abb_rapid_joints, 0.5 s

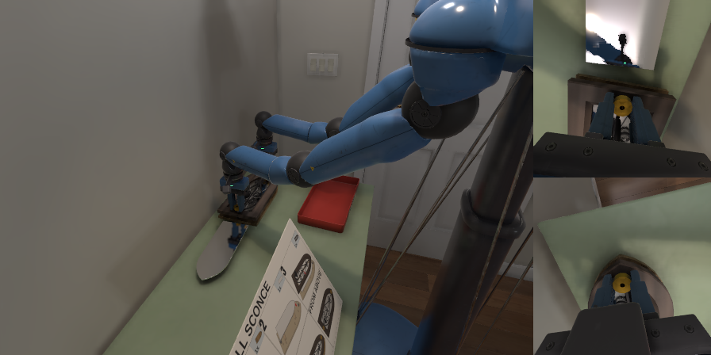R joints 10 36 58 0 -94 79, 633 -311 66, 0 0 -100, -100 -3 0, 25. L joints -23 44 42 0 -86 -66, 627 -18 65, 0 0 -100, 100 2 0, 25. Torso joints 735. Base. Camera 145 800 766, 34 -78 -53, -92 -38 -4
T_ROB_R: MoveAbsJ [9.9,35.7,58.0,0.1,-93.7,78.6], vmax, fine, tool0;
T_ROB_R: g_MoveTo 25.2;
T_ROB_L: MoveAbsJ [-23.1,44.5,41.8,0.0,-86.4,-65.6], vmax, fine, tool0;
T_ROB_L: g_MoveTo 25.1;
Set_torso [735.1];
Set_base [0.0,0.0,0.0];

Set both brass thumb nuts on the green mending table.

T_ROB_R: MoveAbsJ [9.9,35.6,58.5,0.1,-94.1,78.8], vmax, fine, tool0;
T_ROB_R: g_MoveTo 15.6;
T_ROB_L: MoveAbsJ [-23.1,44.4,42.7,0.0,-87.1,-65.8], vmax, fine, tool0;
T_ROB_L: g_MoveTo 15.4;
